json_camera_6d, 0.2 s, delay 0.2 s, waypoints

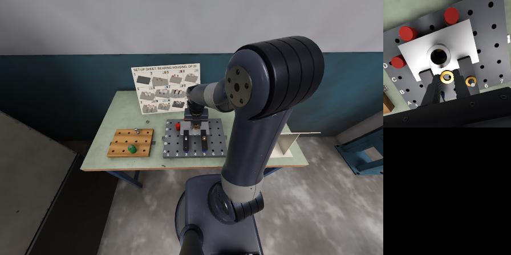R 23 -6 691, 1 56 83, 100 1 -2, 25. Base. Head -1 55. Camera 694, 0 -57 -82
{"arm": {"position": [0.023, -0.006, 0.691], "rotation": [0.021, -0.827, 0.562, 1.000, 0.012, -0.020], "gripper": 0.025}, "base": [0.000, 0.000, 0.000], "head": [-0.023, 0.967]}

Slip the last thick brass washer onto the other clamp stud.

{"arm": {"position": [-0.029, 0.037, 0.668], "rotation": [-0.011, -0.823, 0.568, 1.000, -0.011, 0.003], "gripper": 0.000}, "base": [0.000, 0.000, 0.000], "head": [-0.022, 0.966]}
